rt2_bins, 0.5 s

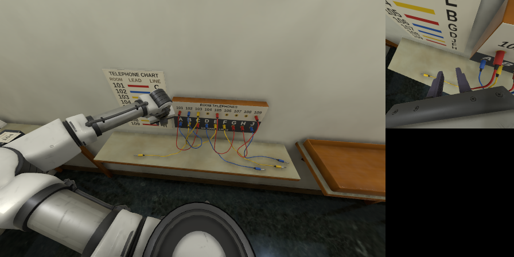R 713 215 247, 44 25 -86, 52 -85 2, 29. Base. Camera 250 9 689, 70 7 -71, 10 -99 0

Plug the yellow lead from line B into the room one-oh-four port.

0 110 164 85 127 128 202 187 128 128 128
